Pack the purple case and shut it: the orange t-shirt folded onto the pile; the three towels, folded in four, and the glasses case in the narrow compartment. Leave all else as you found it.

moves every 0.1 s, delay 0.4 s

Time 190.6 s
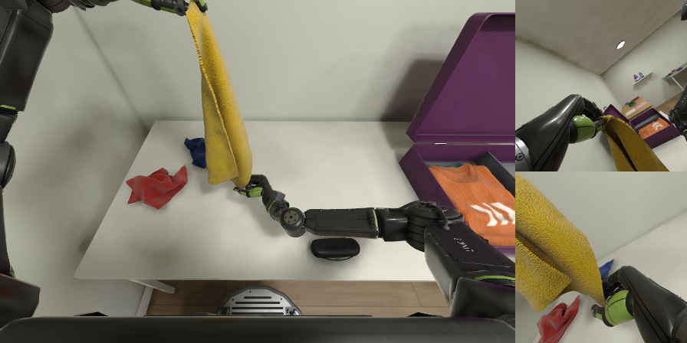C552 R487637342407528524525500597011t516532625i521558626m504558626r488558622l472562609e593598290 L475523349577564503436577497000t517443621i520430627m504438623r487440622l473438609e394554297 E500552

Rt500508499i500493498m500494499r500495500l500494500
Ri500496499m500498499l500495500
Rt502521493i499488496m500494497
Rt504535484i497481491m501490494
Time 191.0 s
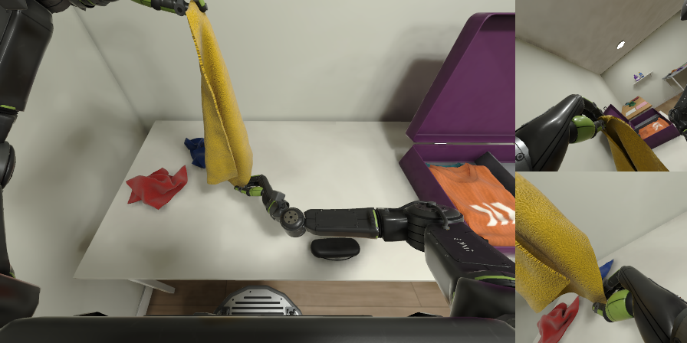C552 R487637342407528524525500597002t515536625i521553626m504553626r488552622l472556610e593598290 L475523349577564503436577497000t517443621i520430627m504438623r487440622l473438609e394554297 E500552

Rt506543476i496475488m501487493
Rm501487492
hold
Rt505543476i496476488m503487493
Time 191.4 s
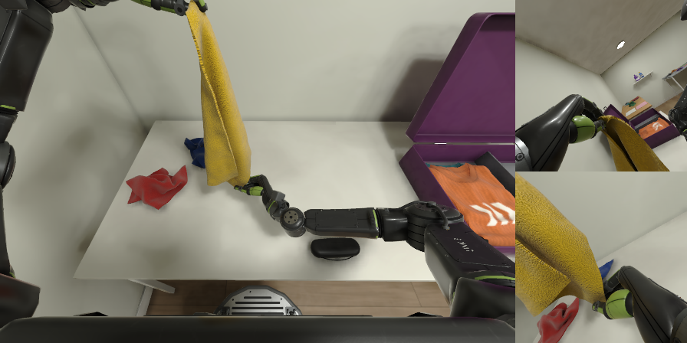C552 R487637342407528524525500597000t515538626i522552626m504552627r488548622l472549610e593598290 L475523349577564503436577497000t517443621i520430627m504438623r487440622l473438609e394554297 E500552

hold
Rt505541477
hold
hold
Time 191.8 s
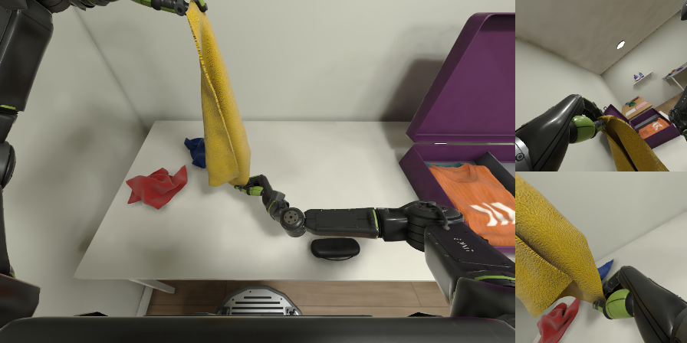C552 R487637342407528524525500597000t516540625i522551626m503548624r488547622l472549610e593598290 L475523349577564503436577497000t517443621i520430627m504438623r487440622l473438609e394554297 E500552

hold
hold
hold
hold
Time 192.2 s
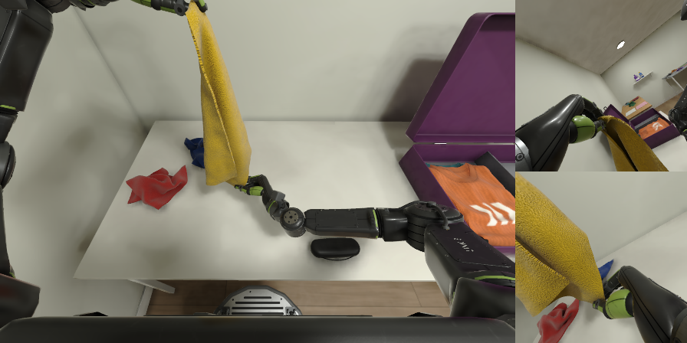C552 R487637342407528524526500597000t516540625i522551626m507549625r488547622l472549610e593598291 L475523349577564503436577497000t517443621i520430627m504438623r487440622l473438609e394554297 E500552

hold
hold
R501496505502498499500 L500502500
R501492511504496497500 L499506501500499501500
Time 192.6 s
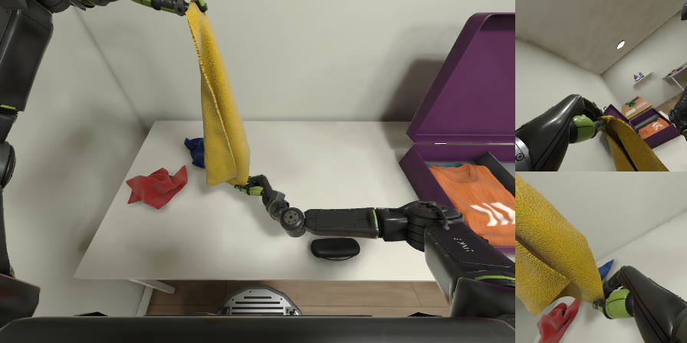C552 R487637342407528524526500597000t516540625i522551626m507549626r488547622l472549610e593598290 L475523349577564503436577497000t517443621i520430627m504438623r487440622l473438609e394554297 E500552

R502488518507495495500 L498510503500498501500
R502486522508494494500 L496513504500498501500
R503483526509493493500e499480515 L495516504500498501500
R504482528510493492500 L495517505500498502500
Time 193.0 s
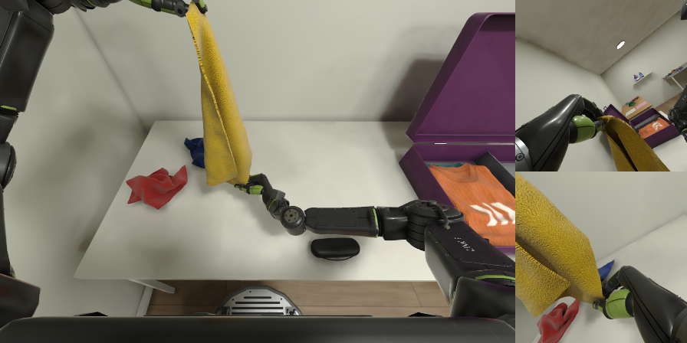C552 R487636344407529523524498597000t516540625i522551626m508549626r488547622l472549610e593598291 L474524350577564503436577497000t517443621i520430627m504438623r487440622l473438609e394554297 E500552

R504482528511493491500 L495519506500498502500
R505482526510493491500 L495519506500497501500
R508482526509493491500 L495518505500497501500
R511481527509493491500 L494518505500497502500
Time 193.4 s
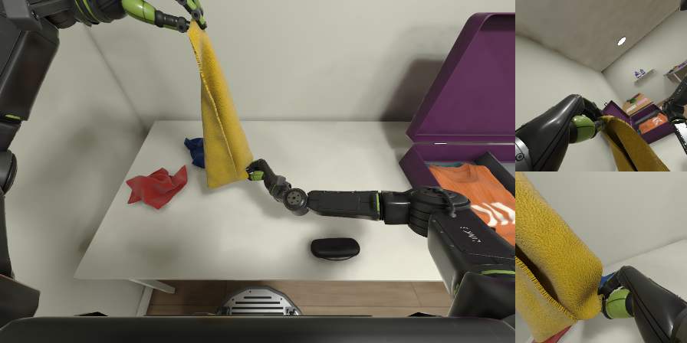C552 R487632352408534519515487598000t516540625i522551626m508549626r488547622l472549610e593592296 L473529352576565505435576495000t517443621i520430627m504438623r487440622l473438609e393557295 E500552

R515482525509493491500 L494519505500498502500
R518482523508493491500 L495518505500498502500e498505497
R512485516506494493500e498526487 L497514504500498501500e498502497
R510491510504497495500e490543479 L498508502e499502499
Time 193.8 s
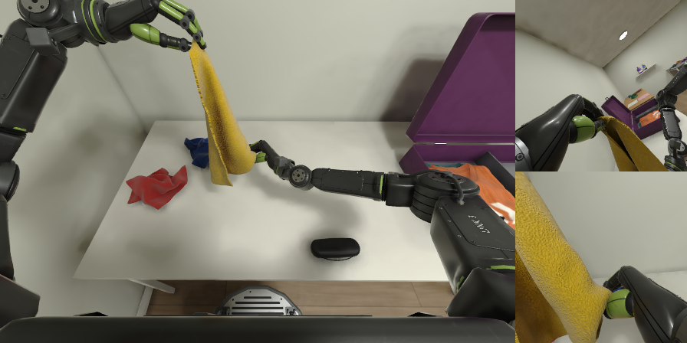C552 R490624366412545514500470595000t516540625i522551626m508549626r488547622l472549610e593584300 L470539355574567508434574492000t517443621i520430627m504438623r487440622l473438609e391561293 E500552

R512496506503499496500e489539479 L499505501500499501500
R514497506503500497500 L499505501
R510493505503498498500 L499505501500499501500
R507493505503498497500 L499505501
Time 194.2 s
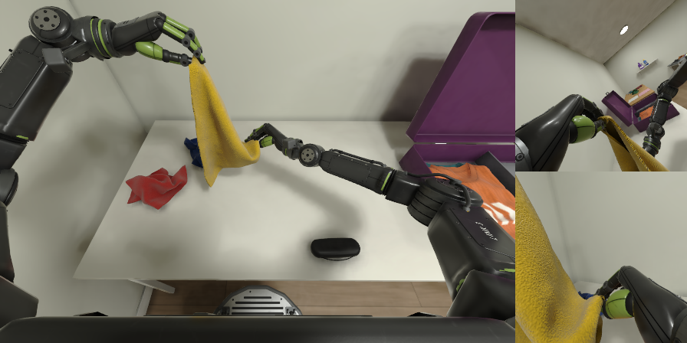C552 R495618374415552511487461591000t516540625i522551626m508549626r488547622l472549610e594587298 L468545357572568510432573490000t517443621i520430627m504438623r487440622l473438609e390563291 E500552

R508492506503498497500 L498506501500499500500
R515489510504496495500 L497511503500498501500
R523486514505494492500 L495517505500497502500
R529483516506493491500 L494520506500497502500
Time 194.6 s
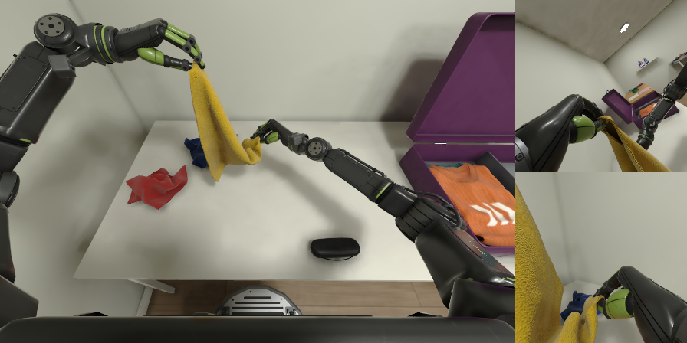C552 R500617378418557511483458589000t516541625i522551626m508549626r488547622l472549610e591597292 L466549359571569511432572489000t517443621i520430627m504438623r487440622l473438609e390564291 E500552

R532483515505493491500 L494520506500498501500
R534484512505493491500 L494521506500497501500
R534484508505494491500 L494520506500497502500
R534486503504493492500 L494520506500497502500
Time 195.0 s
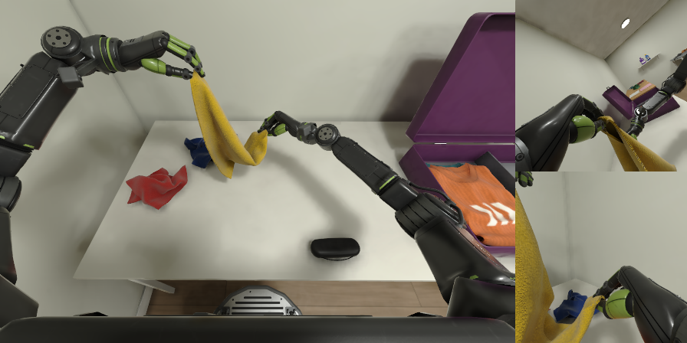C552 R507613383423563509473455585000t516541625i522551626m508549626r488547622l472549610e591596294 L464555361570570513431571486000t517443621i520430627m504438623r487440622l473438609e389566290 E500552

R535486500503493493500 L494520506499497502500e501504500
R536487498503493494500 L494521506499497502500e501504500
R536488497502492494500 L494519506500497502500e502506500
R536487497501492494500 L494520506e503506501
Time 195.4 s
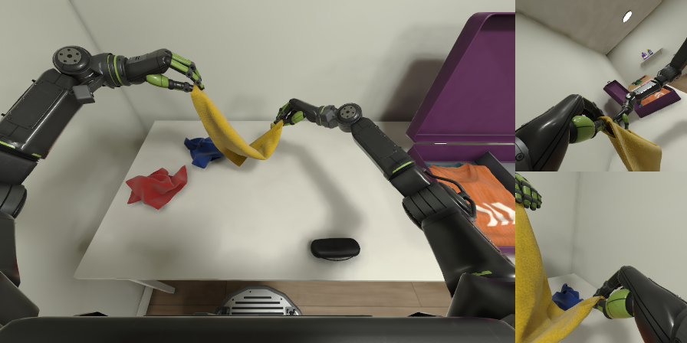C552 R520608388430571507461453579000t516541625i522552626m508549626r488547622l472549610e593590297 L462563364568571516430570484000t517443621i520430627m504438623r487440622l473438609e389569288 E500552

R534487496501492494500 L494520506500497501500
R534489493501492495500 L494520506500497502500
R533489490501491498500 L493520506500497502500
R532489487501490499500 L494520506499497502500
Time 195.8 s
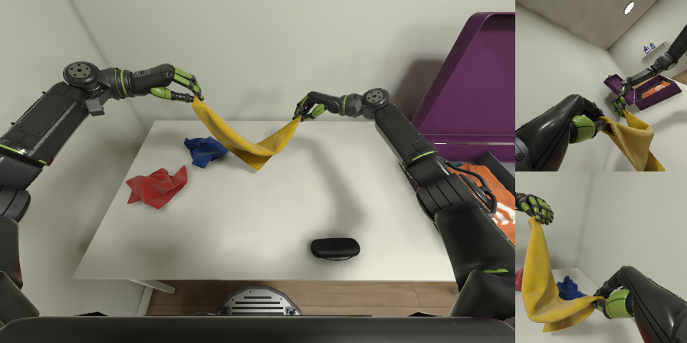C552 R537602388438578502446455571000t516541625i522552626m508549626r488547622l472549610e596584298 L458573368565573518429568480000t517443621i521430627m504438623r487440622l473438609e389572288 E500552

R531490483500490499500 L494520507499497502500
R528491481500490499500e505485501 L494518506500497501500
R525492481500491499500 L495516505500498501500
R518493484500493499500 L496512503500498501500
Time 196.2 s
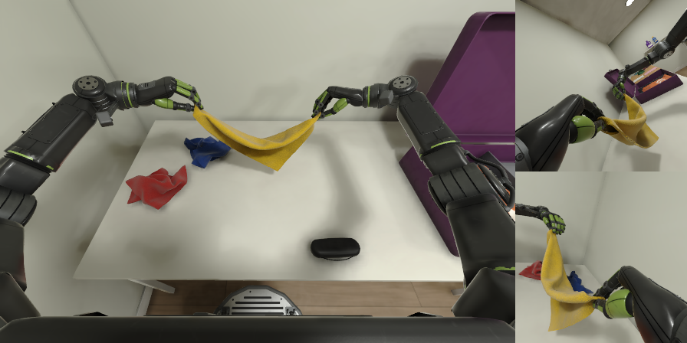C552 R552598385442581496435457563000t517541625i522552626m508549626r488547622l472549610e599578299 L455583371563575520429566477000t517443621i521430627m504438623r487440622l473438609e389574287 E500552

R513495487500495500500 L497509502
R506496492 L498504500
hold
R500499498 L500499499
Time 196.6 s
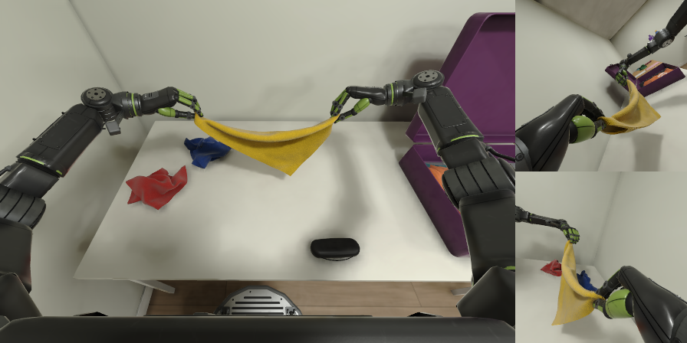C552 R562595378444582490428457554000t517541625i522552626m508549626r488547622l472549610e602573299 L453590374561576522429565474000t517443621i521430627m504438623r487440622l473438609e391577287 E500552

hold
hold
hold
R499499498
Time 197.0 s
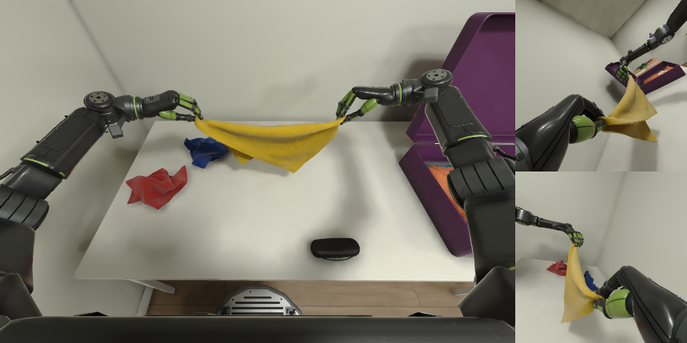C552 R566594375444582487426457551000t517541625i522552626m508549625r488547622l472549610e603572298 L452593375561576522429565473000t517443621i521430627m504438623r487440622l473438609e391578287 E500552

L499498498
R499499498
hold
hold
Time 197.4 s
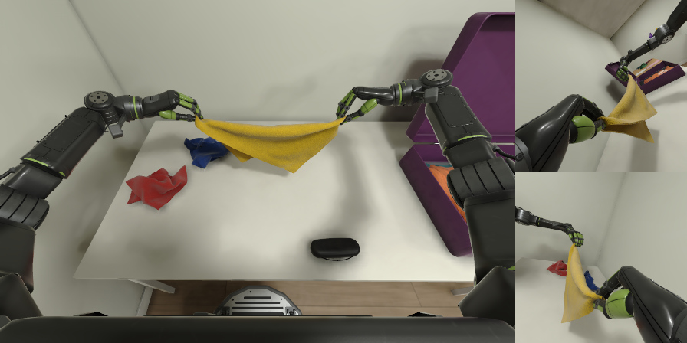C552 R566594375444582487426457551000t517541625i522552626m508549625r488547622l472549610e603572298 L452593375561576522428565473000t517443621i521430627m504438623r487440622l473438609e391578288 E500552

hold
hold
hold
hold
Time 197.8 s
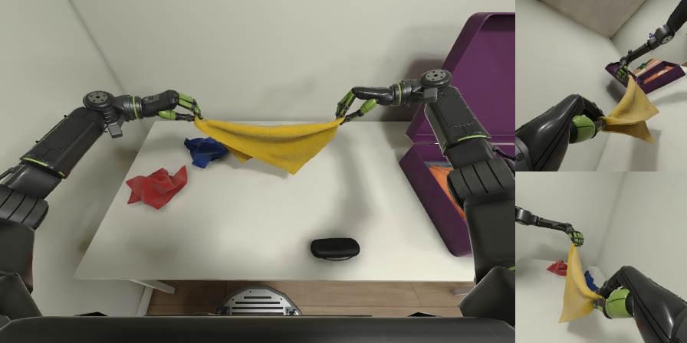C552 R565594375444582487426457551000t517541625i522552626m508549625r488547622l472549610e603572298 L452593375561576522428565473000t517443621i521430627m504438623r487440622l473438609e391578287 E500552

hold
hold
hold
hold
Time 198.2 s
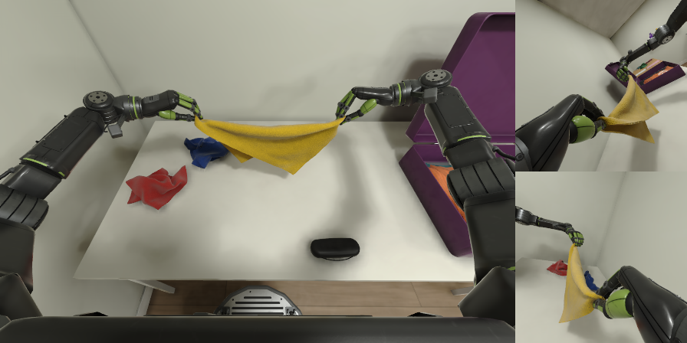C552 R565594375444582487426457551000t517541625i522552626m508549625r488547622l472549610e603572298 L452593375561576522428565473000t517443621i521430627m504438623r487440622l473438609e391578287 E500552

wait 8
R501499491500501499500 L501499491500499501500
R503499483500502498500 L503499482499498501500
R505500474500504497500 L504499473499496502500
R506501467501505497500 L506501466499496503500e478494473
R507504463501505496500 L507503462499495503500e478491472
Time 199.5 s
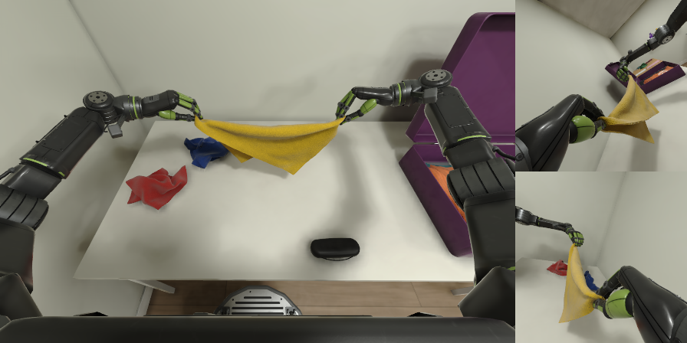C552 R565594375444582487426457551000t517541625i522552626m508549625r488547622l472549610e603572298 L452593375561576522428565473000t517443621i521430627m504438623r487440622l473438609e391578287 E500552

R507505463500505496500 L507505461498495502500e479489470
R506507464500506496500 L507507463498495502500
R505509465500506496500e524491460 L507509464499495503500
R505511464500505496500e522486461 L507511463499495504500
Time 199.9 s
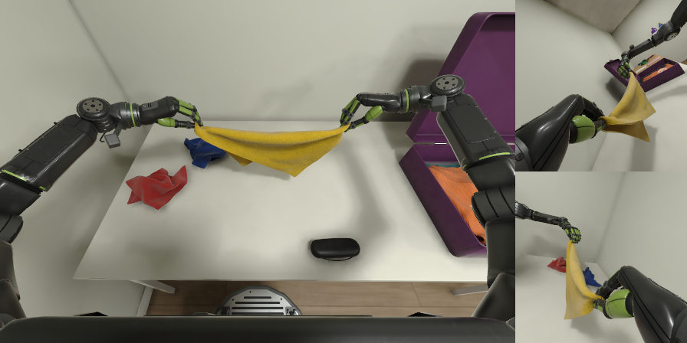C552 R567595366447584490427460555000t517541625i522552626m508549625r488547622l472549610e614577286 L454593365557579524428562469000t517443621i521430627m504438623r487440622l473438609e384577278 E500552

R506514463499503496500e519482462 L507512463498496504500
R507519463498503495500e515482466 L507518463497497503500
R506523466498503495500e512481469 L507523466497497503500
R505526475498503496500 L506527475498497504500
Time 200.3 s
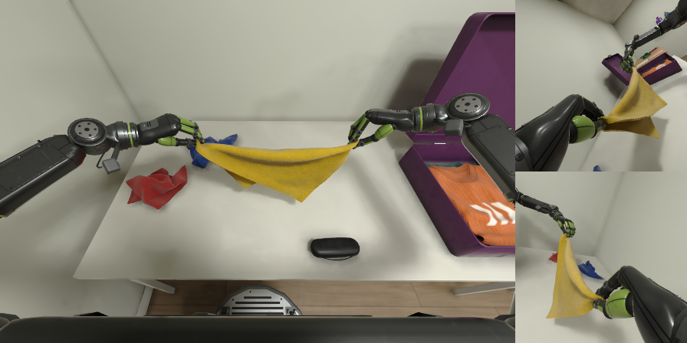C552 R570598351452588495429465561000t517541625i522552626m508549626r488547622l472549610e626575268 L457597350552581527428558462000t517443621i521430627m504438623r487440622l473438609e375572266 E500552

R504528487499502497500 L504528486498497503500
R502532501499501498500 L503532501
R501533513 L502534513499500501500
R500530521499501499500 L501531521
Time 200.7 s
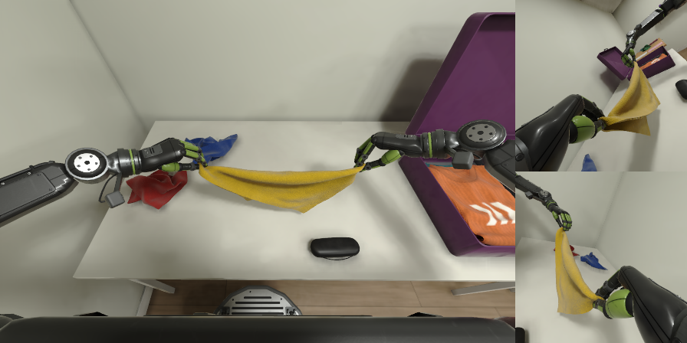C552 R573606336458591496430471566000t517541625i522552626m508549626r488547622l472549610e633567253 L460605335546585527428553456000t517443621i521430627m504438623r487440622l473438609e371566257 E500552

R500526525500502497500 L500526525500500501500
R499522529500503497500 L499523528500500502500
R499520531500503497500 L499521530
R499519533501502497500 L499520532500500501500
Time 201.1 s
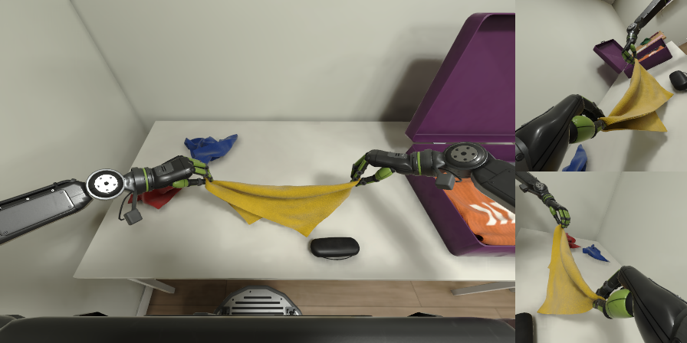C552 R574620335461592495431474568000t517541625i522552626m508549626r488547622l472549610e632571253 L461618334543587526427550453000t517443621i521430627m504438623r487440622l473438609e373571259 E500552

R499519534501502497500 L499520533499500501500e520518523
R499520533500503497500 L500520534e521515524
R499520531500503497500 L500520532500499502500e523516522
R499521530501502497500 L500520529500499502500e524516521
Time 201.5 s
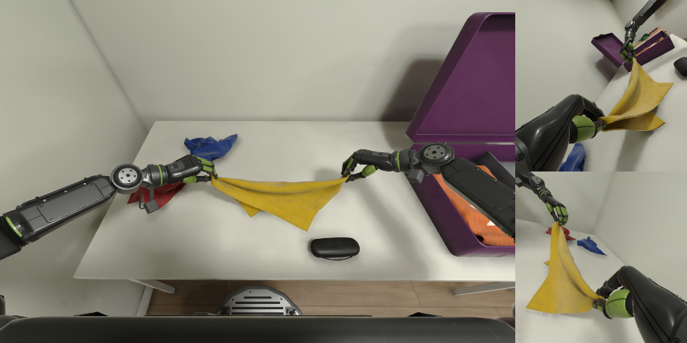C552 R574631347463593496433477570000t517541625i522552626m508549626r488547622l472549610e626581262 L461629346541587526426549453000t517443621i521430627m504438623r487440622l473438609e379582266 E500552

R499521530501502497500 L499521529499500502500
R499521529501502497500 L499521530499500502500
R499521529501502497500 L500520529500499502500
R499521527501502497500 L500519526500499502500
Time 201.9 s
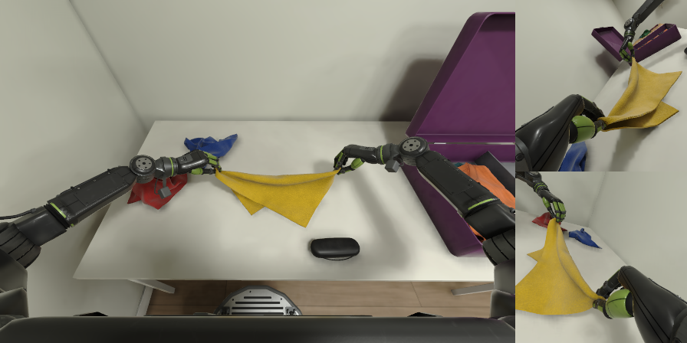C552 R574639360466594497434479572000t516541625i522552626m508549626r488547622l472549610e616588274 L461638359541588524426547453000t517443621i521430627m504438623r487440622l473438609e388590275 E500552

R499518523 L500516523
R499513517501501498500 L500512518500500501500
R498508512 L500508512
R499504505 L499503505500500501500
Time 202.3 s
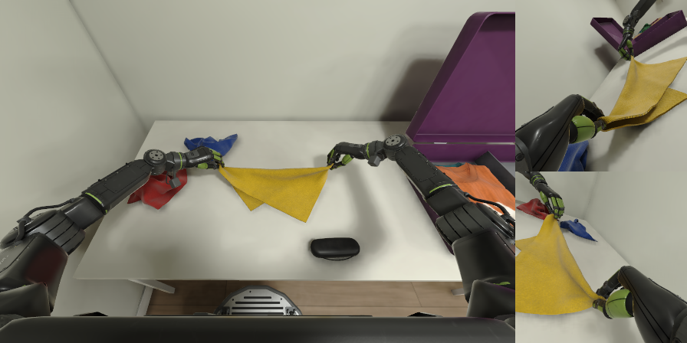C552 R574650375470595498435481574000t516541625i522552626m508549626r488547622l472549610e603591287 L461648373538590523424544452000t517443621i521430627m504438623r487440622l473438609e400596285 E500552

hold
R501499497500501499500 L500499499
hold
R500498497
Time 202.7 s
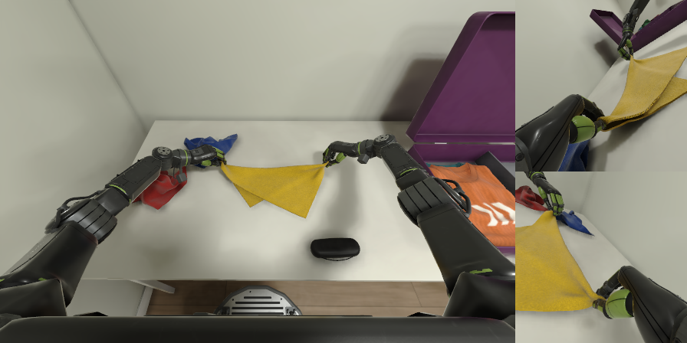C552 R574657383472596499436482574000t517541625i522552626m508550626r488547622l472549610e587587301 L461654382537590523424543452000t517443621i521430627m504438623r487440622l473438609e412597292 E500552

hold
hold
hold
L500498498
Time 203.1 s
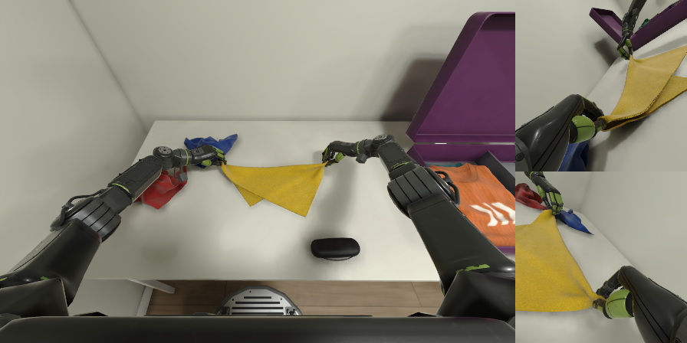C552 R574658384473596500436482575000t516541625i522552626m508550626r488547622l472549610e584586303 L461655382536590522424543452000t517443621i521430627m504438623r487440622l473438609e413597293 E500552

Rt503537480i497478489m497490494r499502500l499502500
Rt501516492i499494497m497503498r499512501l498510501
R500497497t499488499i499515500m499522501r499522501l498522501
Rt499475500i499520500m500527502r500524501l500522500
Rt500472500i499520499m500521500r501514499l502518499
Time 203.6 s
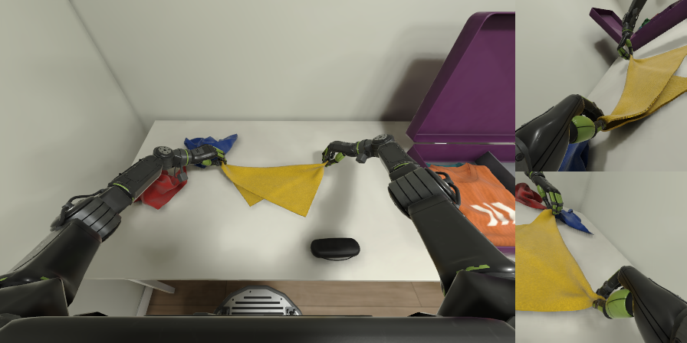C552 R574658384473596500436482575000t516541625i522552626m508550626r488547622l472549610e585586303 L461655382536590523424543452000t517443621i521430627m504438623r487440622l473438609e413597292 E500552

Rt500483500i500514499r501509499
Rt500496500i500506499l501506499
Ri500502500
hold
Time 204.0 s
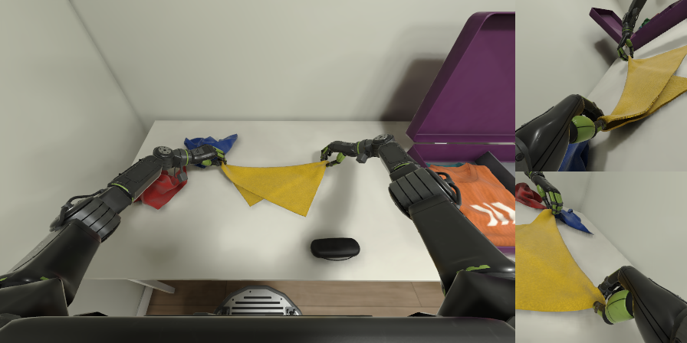C552 R574658384473596500436482575018t515532624i521564626m504568626r487568623l470568611e585586303 L461655382536590523424543452000t517443621i521430627m504438623r487440622l473438609e413597292 E500552

hold
hold
hold
R500497497
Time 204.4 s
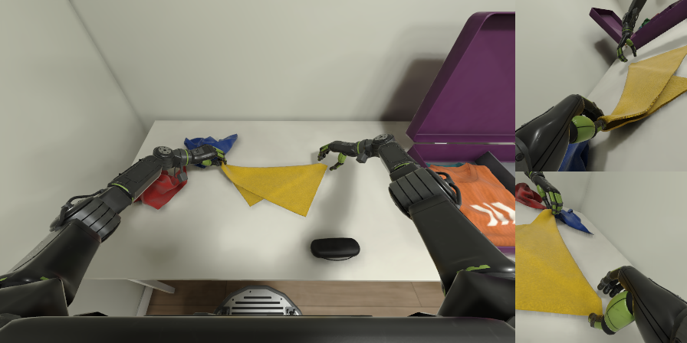C552 R574658384473596500436482575044t515517624i521577625m504577625r488577622l472579609e585586303 L461655382536590523424543452000t517443621i521430627m504438623r487440622l473438609e413597292 E500552

hold
R500497497e496496503
R500497497e496496504
hold
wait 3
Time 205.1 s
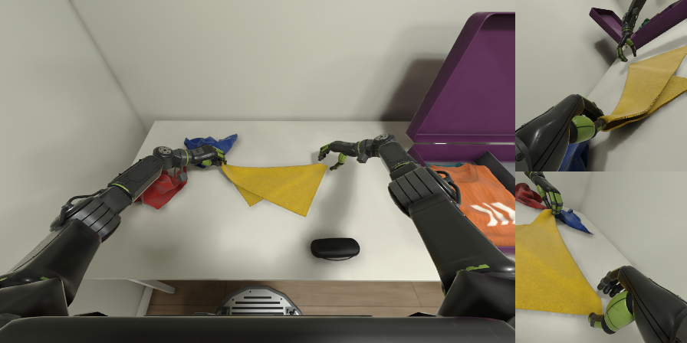C552 R575658384473596500436482575044t515517624i521577625m504577625r488577622l472579609e585586303 L461655382536590523424543452000t517443621i521430627m504438623r487440622l473438609e413597292 E500552

R504492496500501499500
R507487493500501498500
R510484488500502498500
R510480485500503497500
R506481480500505496500
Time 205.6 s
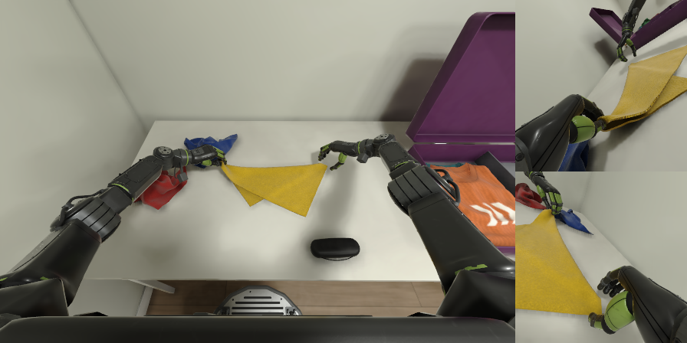C552 R575657384473596500436482575044t515517624i521577625m504577625r488577622l472579609e584585304 L461655382536590523424543452000t517443621i521430627m504438623r487440622l473438609e413597292 E500552

R496486476500508495500
R486492472500509495500
R478494469501510496500
R472496467501510496500
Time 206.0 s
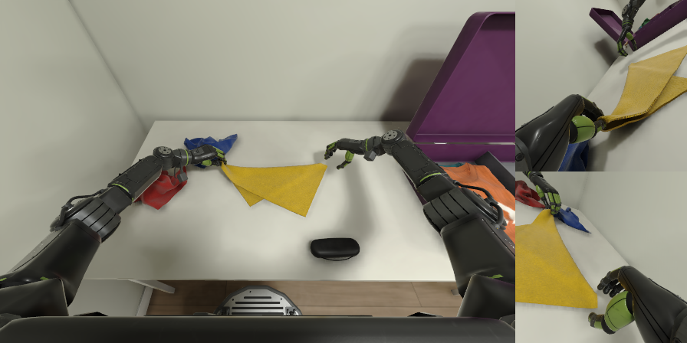C552 R579650380478597500438485577044t515517624i521577625m504577625r488577622l472579609e600588292 L461655382536590523424543452000t517443621i521430627m504438623r487440622l473438609e412597292 E500552

R469496466500510496500
R468497465500510496500
R469498466501510496500
R472500468501510497500
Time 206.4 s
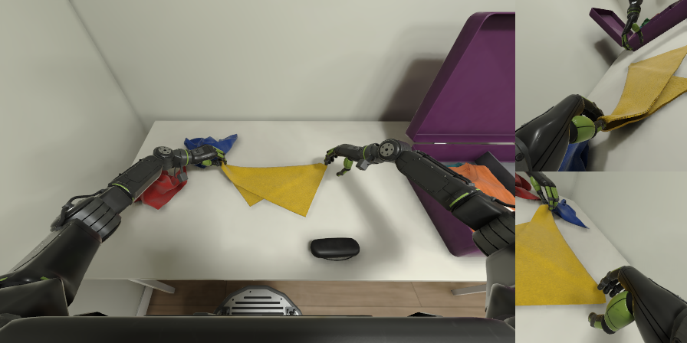C552 R573647368485599504448489585044t515517624i521577625m504577625r488577622l472579609e615586278 L461655382536590522424543452000t517443621i521430627m504438623r487440622l473438609e413597293 E500552

R475502470501508498500
R476507471501506498500
R477513472501505498500
R479516474501505498500
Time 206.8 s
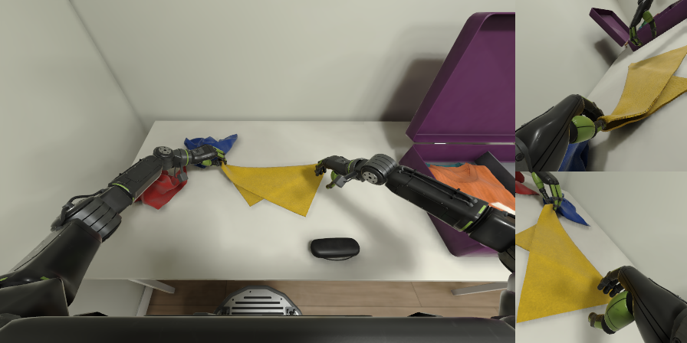C552 R560647353491599506460491591044t515517624i521577625m504577625r488577622l472579609e620584271 L461655383536590522424543452000t517443621i521430627m504438623r487440622l473438609e413597293 E500552

R480518475501505498500
R483516479501504498500
R488513484500503499500
R492509489500502499500
